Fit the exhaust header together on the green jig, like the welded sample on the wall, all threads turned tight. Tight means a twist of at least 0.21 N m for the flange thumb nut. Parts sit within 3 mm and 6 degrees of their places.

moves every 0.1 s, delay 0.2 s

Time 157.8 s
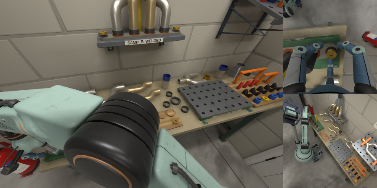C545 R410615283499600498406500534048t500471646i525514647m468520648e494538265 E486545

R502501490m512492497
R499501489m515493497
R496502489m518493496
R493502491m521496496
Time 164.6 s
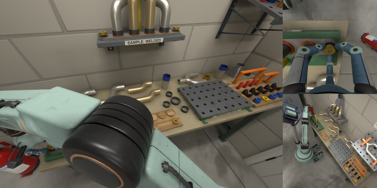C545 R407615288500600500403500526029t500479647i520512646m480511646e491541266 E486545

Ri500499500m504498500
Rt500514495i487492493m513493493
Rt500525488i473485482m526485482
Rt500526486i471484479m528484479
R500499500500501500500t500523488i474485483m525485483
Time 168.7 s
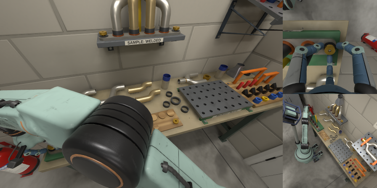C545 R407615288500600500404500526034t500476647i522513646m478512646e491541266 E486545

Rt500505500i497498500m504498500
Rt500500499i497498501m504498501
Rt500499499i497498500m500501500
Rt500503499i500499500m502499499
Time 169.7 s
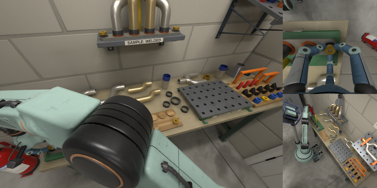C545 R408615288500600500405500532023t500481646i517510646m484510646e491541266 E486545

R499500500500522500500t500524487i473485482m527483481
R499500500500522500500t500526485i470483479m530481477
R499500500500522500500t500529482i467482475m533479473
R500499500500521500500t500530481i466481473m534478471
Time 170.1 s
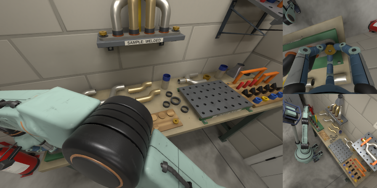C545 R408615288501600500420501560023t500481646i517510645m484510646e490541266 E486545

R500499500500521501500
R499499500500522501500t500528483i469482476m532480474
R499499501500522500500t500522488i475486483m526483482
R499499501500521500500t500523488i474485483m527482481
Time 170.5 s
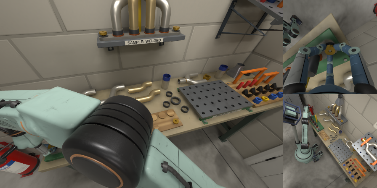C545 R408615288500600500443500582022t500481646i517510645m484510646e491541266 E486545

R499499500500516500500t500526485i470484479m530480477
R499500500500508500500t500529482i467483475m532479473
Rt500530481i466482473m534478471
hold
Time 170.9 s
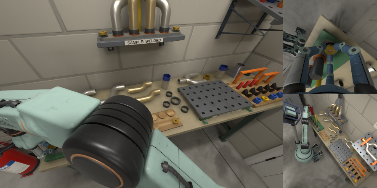C545 R408615288500600500467500594022t500481646i517509645m484510646e491541266 E486545

hold
Rt500516492i481490489m519487488
Rt500499500i499500500m501500500
Rt500498500i502501500m498501500
R500500500500496500500t500497500i503502500m497502500
R500500500500481500500t500495500i505503500m495503500
R500500500500466500500t500494500i506503501m495503500
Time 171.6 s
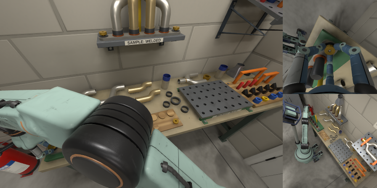C545 R407615288500600500467500594027t500478646i519511646m481511646e491541266 E486545

R500500500500459500500t500496500i503502501
R500500500500457500500
R500500500500458500500
R500500500500461500500
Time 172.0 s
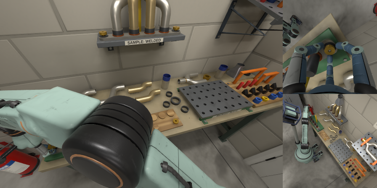C545 R407615288500600500425500566039t500473646i524513646m476514646e491541266 E486545

R500500500500475500500
hold
hold
hold
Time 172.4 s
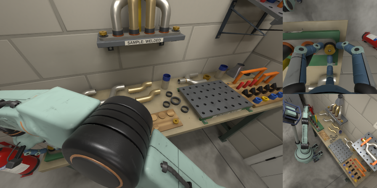C545 R407615288500600500403500526039t500473646i523514647m476514646e491541266 E486545

Rt500504500i496498500m504498500
hold
Rt500504500i496497500m504498500
Rt500504500i496497500m504498500
Rt500504500i496497500m504498500
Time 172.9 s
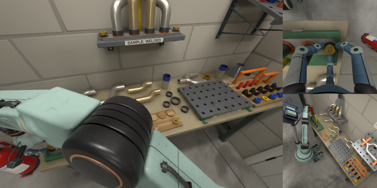C545 R407615288500600500404500526032t500476646i520512647m479512646e490542266 E486545

Rt500499500i498499500m504498500
Rt500501500m500499500
Rt500512495i484491492m514491493
Rt500524488i471484480m527484481
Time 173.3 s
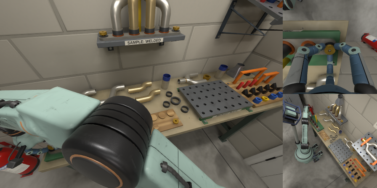C545 R407615288500600500404500526027t500478647i518510647m482511647e491541266 E486545

Rt500531481i463479469m536479470
R500500500500505500500i464480470m534480472
R500499500500513500500t500529482i464480471
R500499500500519500500
R500499500500522500500
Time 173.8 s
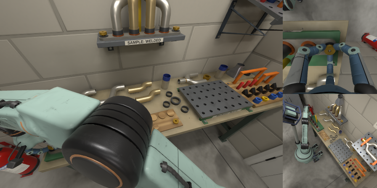C545 R407615288501600500405501532022t500480646i517509646m484510645e490542266 E486545

R500499500500522500500
R500499500500522500500
R500499500500521500500i463483471m532478473
R500499500501521500500i462484471m531476473
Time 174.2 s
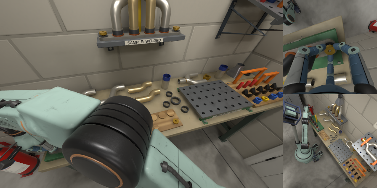C545 R408615288500600500420501560023t500480645i518507646m485512645e491541266 E486545

R500499500501522500500t500528483i461486471m530474473
R500499501500522500500i460488471m529472473
R500499501500521500500
R500499501500522500500i460491472m527470473
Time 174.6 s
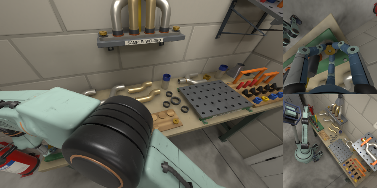C545 R408616288500600500443500582022t500481645i519503645m488515645e491541266 E486545

R500499501500517500500i459492471m526469472
R500499501500508500500
Ri459493471m526468472
hold
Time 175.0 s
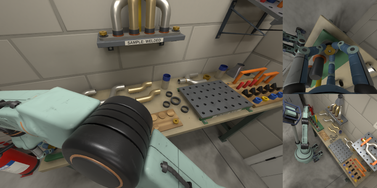C545 R407616288500600500467500594022t500481645i518504645m488515645e491541266 E486545

Ri460490472m526467472
R501499500t500516493i479492489m516482488
Rt500501500i502497501m502502500
R502499500500500500500t500499500i506496501m501503500
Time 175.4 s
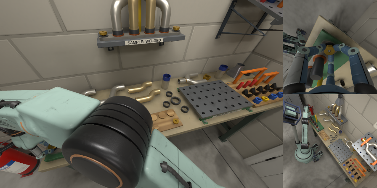C545 R407615288500600500467500594022t500480646i513512645m485512646e491541266 E486545

R501500500t500497499i505499499m499504499
R500501500500490500500t500495499i508500499m495503499
R500500500500472500500t500494500i507502499m493501500
R500500500500461500500t500496501i505503501m494499501
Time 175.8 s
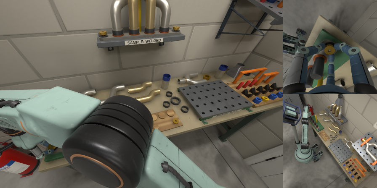C545 R407615288500600500465500594029t500477646i519510646m484516645e491541266 E486545

R500500500500458500500t500499501i501503501m496498501
R500500500500458500500
R500500500500457500500
R500500500500467500500
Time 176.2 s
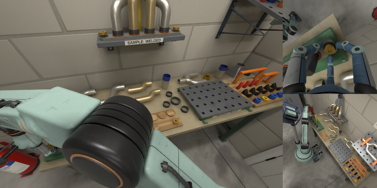C545 R407615288500600500420500560039t500472646i524513647m478515646e491541266 E486545

R500500499500484500500m499499500
hold
R500500500
hold
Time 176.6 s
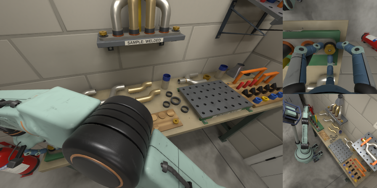C545 R407615288500600500403500526039t500472647i524514647m477514646e491541266 E486545

Rt500505500i496498500m504498500
hold
Rt500505500i495497500
Rt500505500i495497500m504498500
Rt500505500i495497500
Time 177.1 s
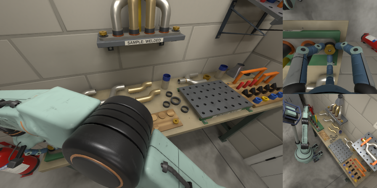C545 R407615288500600500403500526031t500477647i520512647m480512646e491541266 E486545

Rt500499500i498499500m504498501
Rt500502499m500499500
Rt500514494i484491491m514492492
Rt500525488i472483481m526485482
Rt500524487i472483480m526485482
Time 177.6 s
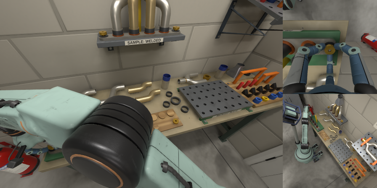C545 R407615288500600500403500526025t500479647i517510647m483510646e491541266 E486545

R500500500500505500500i473484481
R500500500500514500500i473484482m525486483
R500500500500520500500t500522488
R500500500500521500500t500523487i471484480m526483482
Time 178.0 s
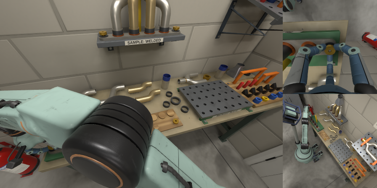C545 R408615288500600500406500535023t500481646i517509646m484511645e491541266 E486545

R499500500500517500500t500526485i466484476m527480479
Rt500529482i462484472m529477475
Rt500530481i460485470m528475474
Rm528474474
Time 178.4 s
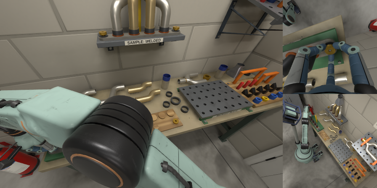C545 R408615288500600500417500556022t500481646i519506646m487513645e491541266 E486545

Ri460486470
R499499499501504500500
R499499499501509500500i459487470m527473474
R499499499500510500500
hold
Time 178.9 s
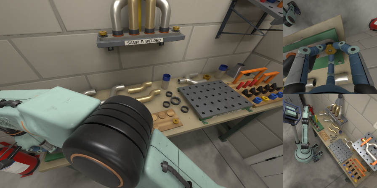C545 R408615288500600500419500559022t500481646i519506646m487513645e491541266 E486545

Rt501530481i458488470m526471474
hold
hold
Rt500516492i477491488m516485489
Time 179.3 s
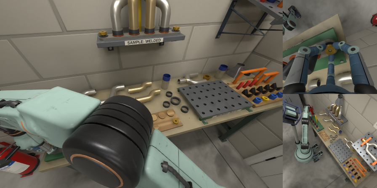C545 R408615288501600500423501564022t500481646i519506646m487513645e491541266 E486545

Rt500501500i500499500m501500500
Rt500498500i502501500m499501500
Rt500497500i503502500m497502500
R499500500500501500500t500493500i506505500m492502500
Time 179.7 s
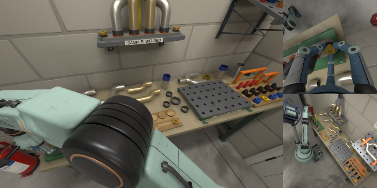C545 R408615288500600500423500564026t500479647i521506647m486514646e491541266 E486545

Rt500492499i505506500m490501500
Rt500494500i503506500m492500501
Rt500498500
Ri500502500
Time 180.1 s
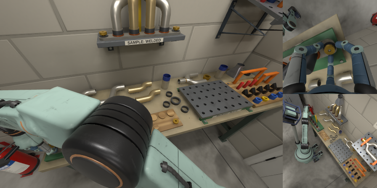C545 R407615288500600500424500565041t500471646i526512646m476515646e490541266 E486545

hold
hold
R500495500t500502499i497499499m503498499
R501488499t500507498i491495497m509494497
R505475499t500503499i496498499m503497499
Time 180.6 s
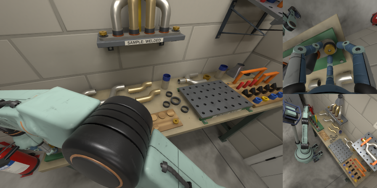C545 R407614288500600500424500565042t500471646i525514646m475515646e491541266 E486545

R510463499501500501500t500507498i491495497m508495497
R521459499502500501500t500497502i504503502m496503502
R533463499m495503502
R542472500501500500500
